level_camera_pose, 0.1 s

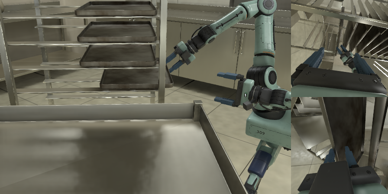R 105 385 1270, -76 65 -3, -65 -76 -3, 36. L 294 404 1050, -85 -1 53, 1 -100 1, 94. Camera 1297, 0 39 92, 100 0 0
R526596567424565497435424497036 L574601513415499553501400501094

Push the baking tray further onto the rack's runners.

R519596567418557496443418497036 L573601513
